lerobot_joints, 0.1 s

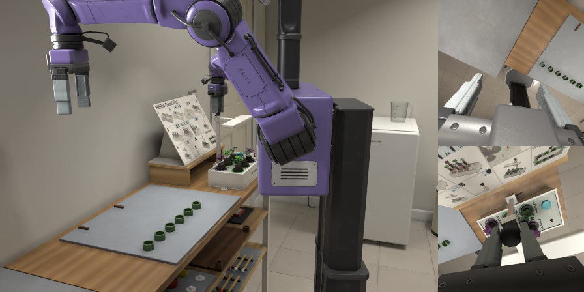R joints 135 95 73 55 -52 -144 -134, 296 -768 315, 0 1 -100, -51 -86 -1, 33. L joints 154 13 22 69 15 -110 51, 545 219 484, 0 0 -100, 0 -100 0, 94. Torso joints 822. Base. Camera 155 1105 613, 7 -97 -24, -100 -7 -1
{"right_j1.pos": 135.3, "right_j2.pos": 94.6, "right_j3.pos": 72.7, "right_j4.pos": 55.2, "right_j5.pos": -51.7, "right_j6.pos": -144.2, "right_j7.pos": -134.5, "right_grip.pos": 35, "left_j1.pos": 154.0, "left_j2.pos": 12.6, "left_j3.pos": 22.5, "left_j4.pos": 68.9, "left_j5.pos": 15.2, "left_j6.pos": -110.1, "left_j7.pos": 51.2, "left_grip.pos": 100, "t1.pos": 822.4, "forward.pos": 0.0, "left.pos": 0.0, "turn_left.pos": 0.0}

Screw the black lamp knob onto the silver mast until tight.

{"right_j1.pos": 135.3, "right_j2.pos": 94.8, "right_j3.pos": 72.8, "right_j4.pos": 55.4, "right_j5.pos": -51.7, "right_j6.pos": -144.3, "right_j7.pos": -133.4, "right_grip.pos": 31, "left_j1.pos": 154.1, "left_j2.pos": 12.6, "left_j3.pos": 22.5, "left_j4.pos": 68.9, "left_j5.pos": 15.2, "left_j6.pos": -110.1, "left_j7.pos": 51.2, "left_grip.pos": 100, "t1.pos": 822.5, "forward.pos": 0.0, "left.pos": 0.0, "turn_left.pos": 0.0}
